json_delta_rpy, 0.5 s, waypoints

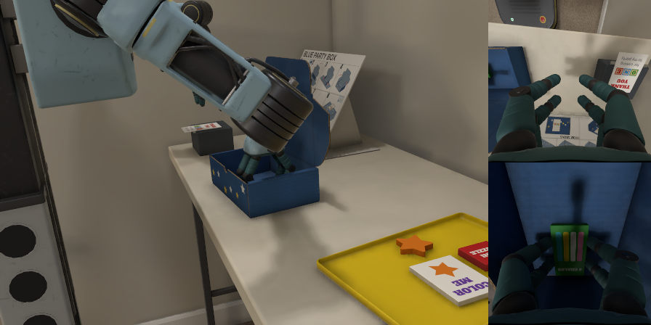R 378 13 28, -1 0 -100, 100 0 -1, 45, tips 19 -31 131, 19 31 131, -19 31 131, -19 -31 131. L 354 335 186, 0 0 -100, 1 100 0, 25, tips 19 21 131, 19 -21 131, -19 -21 131, -19 21 131. Base. Camera 14 -870 389, 32 90 -30, 93 -36 -9

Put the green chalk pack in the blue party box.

{"right": {"position": {"x": -0.2, "y": -1.6, "z": -7.5}, "rotation": {"roll": 0.2, "pitch": -0.2, "yaw": 0.1}, "grip": 0.27, "thumb": {"thumb_x": 0.0, "thumb_y": 6.5, "thumb_z": -1.3}, "index": {"index_x": 0.0, "index_y": -11.9, "index_z": -2.5}, "middle": {"middle_x": 0.0, "middle_y": -12.0, "middle_z": -2.5}, "ring": {"ring_x": 0.0, "ring_y": 12.2, "ring_z": -2.6}}, "left": {"position": {"x": -0.1, "y": 0.2, "z": -0.1}, "thumb": {"thumb_x": 0.0, "thumb_y": -0.1, "thumb_z": 0.3}, "index": {"index_x": 0.0, "index_y": -0.3, "index_z": 0.3}, "middle": {"middle_x": 0.0, "middle_y": 0.3, "middle_z": 0.2}, "ring": {"ring_x": 0.0, "ring_y": 0.4, "ring_z": 0.1}}, "base": {"forward": -0.1, "left": 0.1, "turn_left": 0.0}}
